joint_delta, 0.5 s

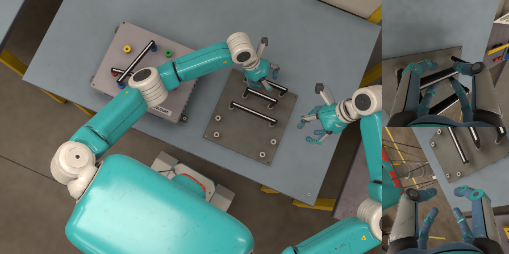R joints 82 55 -61 80 121 -104 119, 457 -218 239, -39 29 -87, 26 -88 -41, 45, tips 0 -29 123, 29 0 123, 0 29 123, -28 0 123. L joints 67 8 -36 53 -112 75 2, 575 -51 82, 6 -56 -83, 77 -50 39, 39, tips 0 27 123, 27 0 123, 0 -26 123, -26 0 123. Torso joints 423. Base. Camera 129 -12 1364, 14 8 -99, 50 -86 1

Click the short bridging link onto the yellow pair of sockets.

R500500500500500500500499t500499500i500500500m500501501r500500500 L497499498500499497499485t500492500i491500500m500509500r509500500 B500500500
